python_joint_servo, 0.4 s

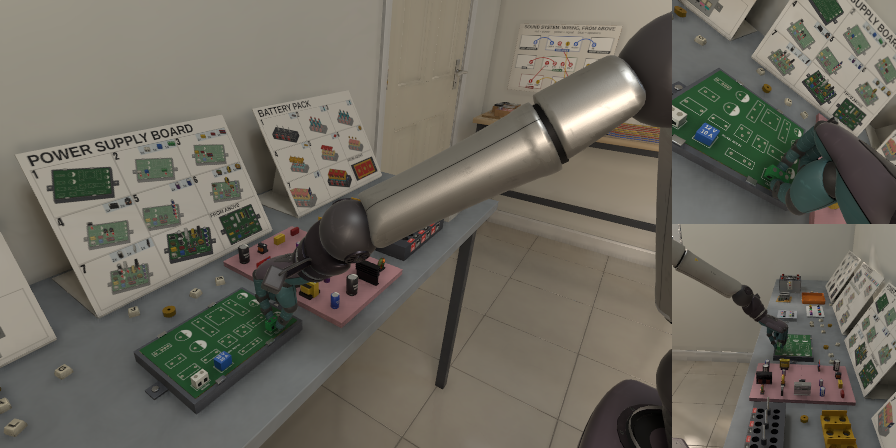R joints -13 24 13 101 -52 23 64, 584 187 823, 8 1 -100, 100 2 8, 1, tips 16 35 124, 16 57 125, 7 45 63, -10 43 56, -22 42 51. Torso joints 483. Base. Camera 182 515 1251, 58 -68 -45, -76 -65 2
arm.servo_j([-0.221, 0.416, 0.221, 1.767, -0.912, 0.408, 1.123])
arm.gripper.move(0.001)
arm.move_thumb(0.016, 0.035, 0.124)
arm.move_index(0.016, 0.057, 0.125)
arm.move_middle(0.007, 0.045, 0.063)
arm.move_ring(-0.010, 0.043, 0.056)
arm.move_little(-0.022, 0.042, 0.051)
torso.move(0.483)
base.move(0.000, 0.000, 0.000)

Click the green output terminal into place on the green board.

arm.servo_j([-0.230, 0.419, 0.201, 1.780, -0.946, 0.374, 1.140])
arm.gripper.move(0.000)
arm.move_thumb(0.016, 0.046, 0.121)
arm.move_index(0.018, 0.046, 0.121)
arm.move_ring(-0.011, 0.043, 0.056)
arm.move_little(-0.021, 0.041, 0.051)
